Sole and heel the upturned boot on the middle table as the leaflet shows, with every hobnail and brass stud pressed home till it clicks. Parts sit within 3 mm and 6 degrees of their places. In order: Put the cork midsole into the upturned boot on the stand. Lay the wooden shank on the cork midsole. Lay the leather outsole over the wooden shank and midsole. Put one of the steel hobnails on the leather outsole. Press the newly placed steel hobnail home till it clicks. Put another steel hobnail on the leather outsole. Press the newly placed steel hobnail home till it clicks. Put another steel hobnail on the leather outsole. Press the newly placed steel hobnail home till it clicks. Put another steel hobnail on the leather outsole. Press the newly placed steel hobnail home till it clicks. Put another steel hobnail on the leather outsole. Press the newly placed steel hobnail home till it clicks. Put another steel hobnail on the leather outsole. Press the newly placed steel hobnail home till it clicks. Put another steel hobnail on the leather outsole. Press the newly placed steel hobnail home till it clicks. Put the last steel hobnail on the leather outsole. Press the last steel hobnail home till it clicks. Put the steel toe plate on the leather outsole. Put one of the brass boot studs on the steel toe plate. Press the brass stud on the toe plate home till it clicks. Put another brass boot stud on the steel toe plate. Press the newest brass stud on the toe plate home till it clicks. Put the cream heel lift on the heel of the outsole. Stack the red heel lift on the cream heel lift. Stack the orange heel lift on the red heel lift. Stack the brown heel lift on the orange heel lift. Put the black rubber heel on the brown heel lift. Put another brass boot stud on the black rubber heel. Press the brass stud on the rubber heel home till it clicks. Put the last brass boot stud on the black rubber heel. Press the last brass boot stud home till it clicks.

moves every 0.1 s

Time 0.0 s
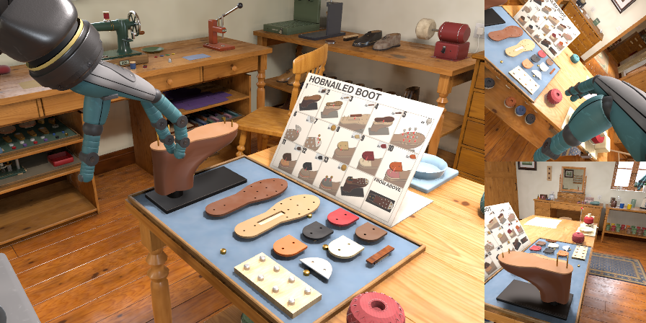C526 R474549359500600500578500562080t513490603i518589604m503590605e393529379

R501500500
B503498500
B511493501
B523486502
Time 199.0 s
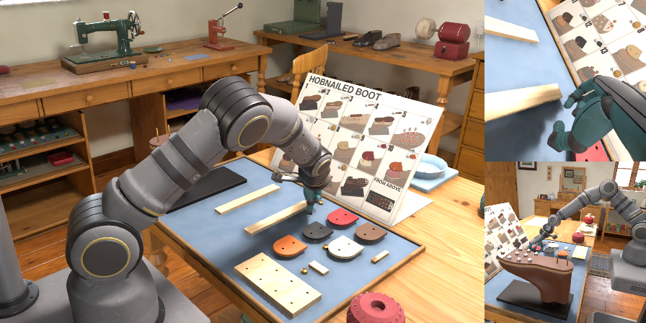C526 R544644489500600500532500595013t514521591i515557592m505537562e500554409

R508499512500485500500
R508499513500485500500
R508500513500485500500
R508500513500484500500
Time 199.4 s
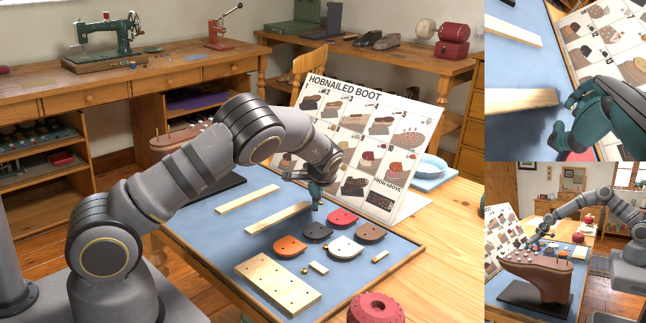C526 R546644493501600500516500599013t514521591i515557592m505537562e504561409

R508500513500484500500
R508499513501484500500
R508499513501485500500
R507499512501486500500
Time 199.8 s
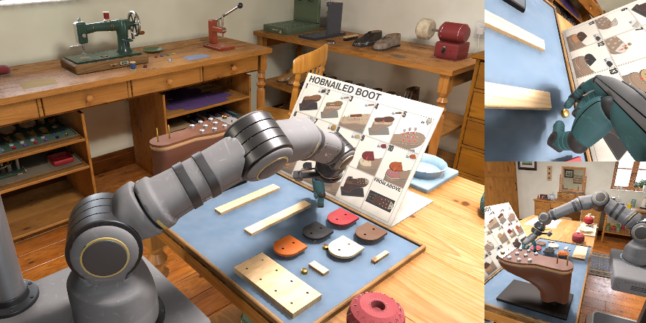C526 R548644497500600500500500600013t514521591i515557592m505537562e508568411

R506500510500488500500
R504500506
hold
hold
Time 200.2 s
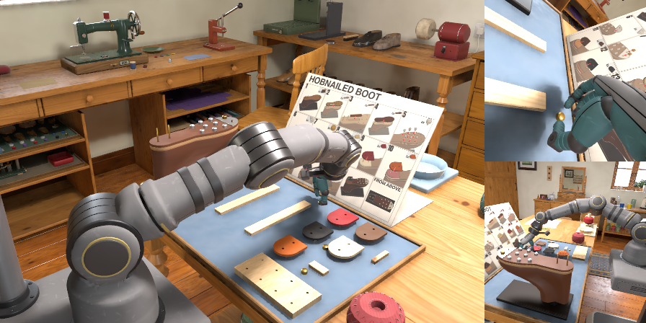C526 R549644499500600500491500600013t514521591i515557592m505537562e509574414

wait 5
R500500500
hold
hold
R500499501501496499500
R501499502502493496500
R501499503503489494500
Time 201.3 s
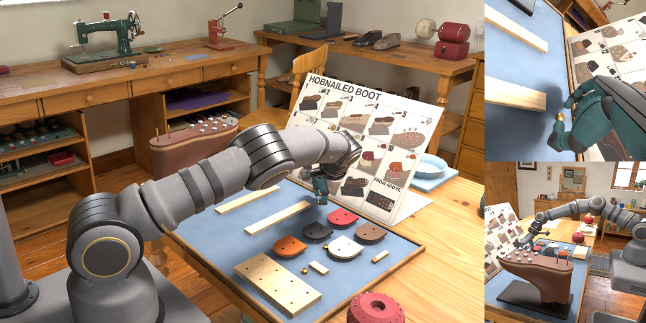C526 R549644500502600501487499599013t514521591i515557592m505537562e509574414

R502499503503487493500
R502499503503486492500
R502499504502485492500
R502500504502485491500
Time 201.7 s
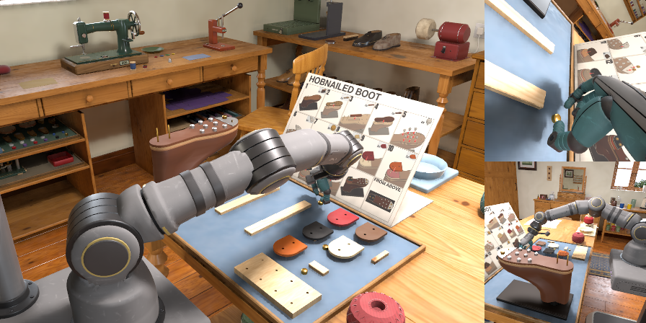C526 R550644501510599505473498596013t514521591i515557592m505537562e510576415

R502499504502486491500
R502500503502487492500
R502500503501489493500
R501500502501492495500
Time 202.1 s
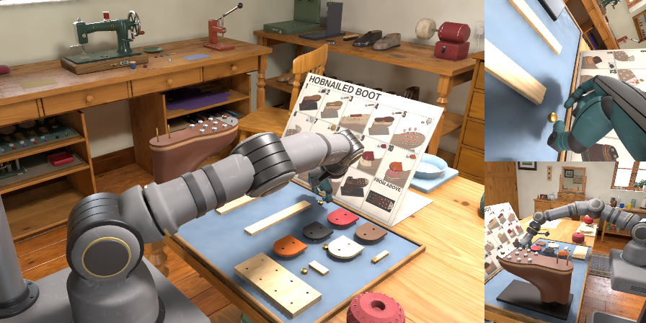C526 R551644502517598508460499592013t514521591i515557592m505537562e510578415

hold
hold
hold
hold
R501505499
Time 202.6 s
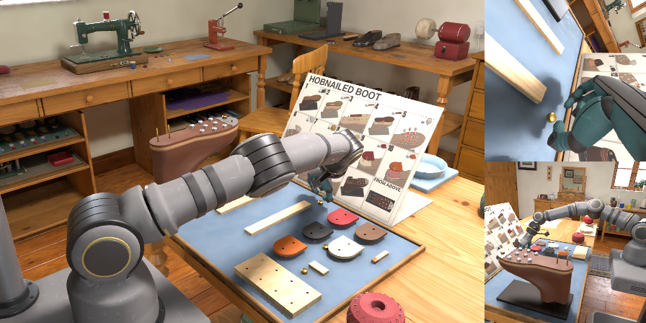C526 R551644503519598509457500590013t514521591i515557592m505537562e510579416

R502511499
R502516499
R501516499
R500511499
